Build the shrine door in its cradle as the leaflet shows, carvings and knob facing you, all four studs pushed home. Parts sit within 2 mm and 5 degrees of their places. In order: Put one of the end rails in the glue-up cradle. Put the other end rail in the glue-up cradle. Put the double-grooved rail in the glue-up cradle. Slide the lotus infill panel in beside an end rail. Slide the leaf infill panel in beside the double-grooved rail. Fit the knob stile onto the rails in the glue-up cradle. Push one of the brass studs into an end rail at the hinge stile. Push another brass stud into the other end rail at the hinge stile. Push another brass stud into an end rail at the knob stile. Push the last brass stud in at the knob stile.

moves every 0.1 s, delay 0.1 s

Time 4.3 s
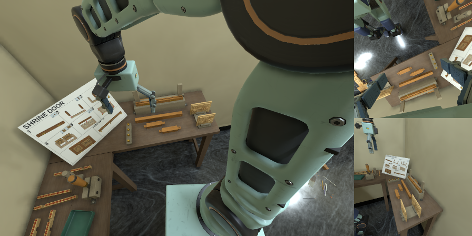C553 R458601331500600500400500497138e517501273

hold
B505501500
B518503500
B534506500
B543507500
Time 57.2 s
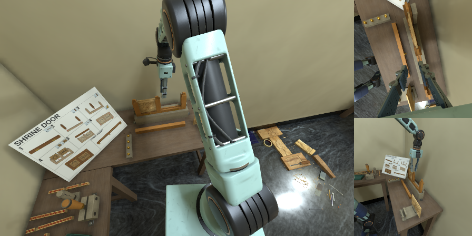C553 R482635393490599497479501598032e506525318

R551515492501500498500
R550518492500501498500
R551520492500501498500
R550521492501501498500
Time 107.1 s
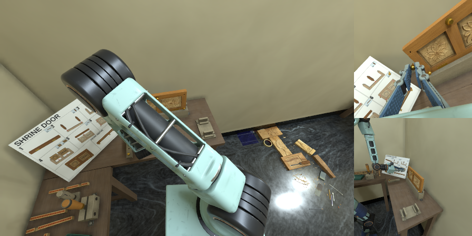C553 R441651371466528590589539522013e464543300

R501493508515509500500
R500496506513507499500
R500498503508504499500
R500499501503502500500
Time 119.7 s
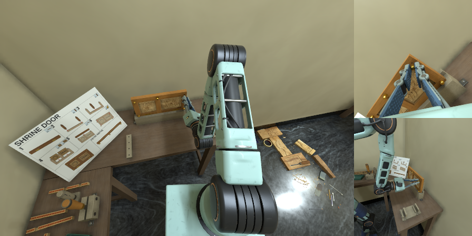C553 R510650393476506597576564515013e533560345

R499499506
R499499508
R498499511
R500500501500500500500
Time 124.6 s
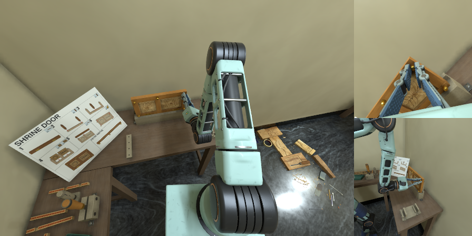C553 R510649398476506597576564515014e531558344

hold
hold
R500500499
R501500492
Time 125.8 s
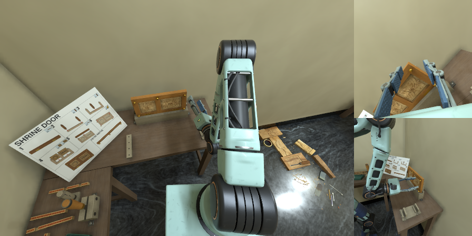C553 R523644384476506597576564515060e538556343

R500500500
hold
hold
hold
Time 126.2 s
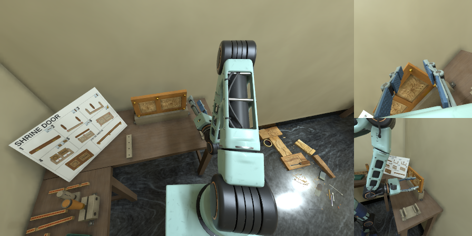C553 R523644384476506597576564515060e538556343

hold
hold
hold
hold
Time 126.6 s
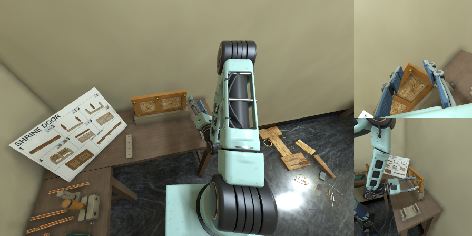C553 R523644384476506597576564515060e538556343

done
